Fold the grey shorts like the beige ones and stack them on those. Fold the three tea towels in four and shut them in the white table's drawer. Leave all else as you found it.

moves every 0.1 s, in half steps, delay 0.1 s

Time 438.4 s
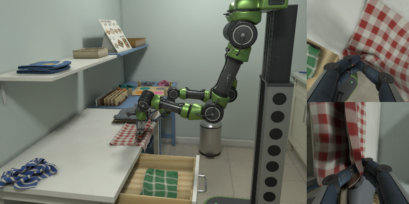C516 R488649658412548497452412498000t500498645i512504647m488504647e615609659 L475649602486599503473493596000t500503645i512497646m488496647e571604559

R522530495500506492500 L522532495498500488500
R522528495500506492500 L520532495498500486500
R522530495500506492500 L520532495498500486500
R522530495500506494500 L518530495498500486500
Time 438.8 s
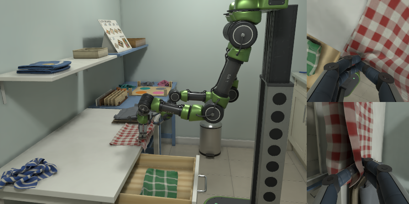C516 R491655657415552500448415500000t500498645i512504647m488504647e616609659 L479655602494600502473497596000t500503645i512498646m488497647e570604559

R518526497500506494500 L516526496498500488500
R514520498500506496500 L514520496498500490500
R510512498 L510512498
hold
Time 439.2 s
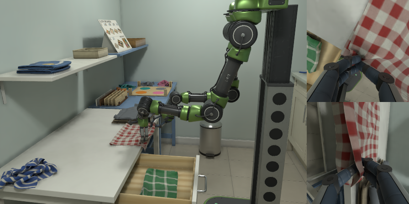C516 R494659657416554503446416502000t500498645i512504647m488504647e617609659 L481659601500600500473500596000t500503645i512498646m488497646e569604560

hold
hold
hold
R500498500
